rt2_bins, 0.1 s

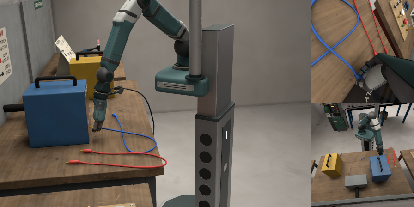R 303 426 909, 48 -24 -84, -40 79 -46, 11, tips 14 35 123, 20 60 125, 4 61 125. Base. Camera -632 1584 1507, 46 -83 -32, -88 -47 -3

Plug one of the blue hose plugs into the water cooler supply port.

0 129 129 128 128 128 128 255 128 128 128 128 128 128 128 128 128 128 128 128
